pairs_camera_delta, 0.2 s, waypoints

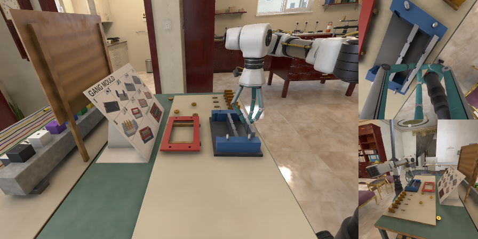R 261 7 679, 8 88 46, 99 -3 -12, 2, tips 0 -10 197, 3 5 196, -3 5 196. Base. Camera 417, -6 -88 -47

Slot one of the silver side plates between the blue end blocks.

position x=+1 y=+4 z=+2 rotation rx=+0.1 ry=-0.2 rz=+0.1 grip=+58 thumb thumb_x=+0 thumb_y=+35 thumb_z=-17 index index_x=-40 index_y=-26 index_z=-27 middle middle_x=+40 middle_y=-26 middle_z=-28 | base forward=+0 left=+0 turn_left=+0.0
